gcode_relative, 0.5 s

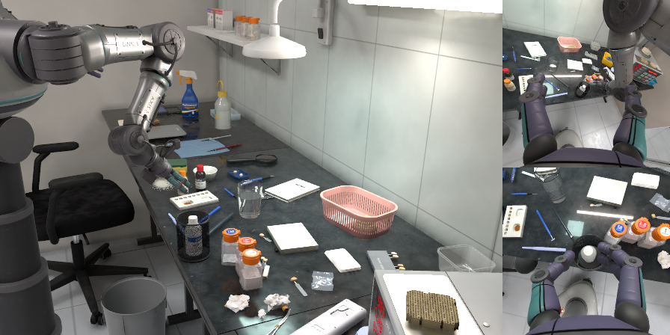R 218 -303 932, 58 -36 -73, -53 -85 0, 25, tips 0 -19 96, 8 18 97, -8 17 96. L 238 -69 1172, 29 -88 -38, -86 -41 30, 83, tips 0 50 96, 8 -49 97, -8 -49 97. Camera -661 -834 1354, 87 36 -35, 39 -92 1

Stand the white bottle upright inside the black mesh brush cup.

T1 G91 G1 X-2.8 Y1.0 Z10.4 A-0.9 B-1.7 C0.0 S24.5
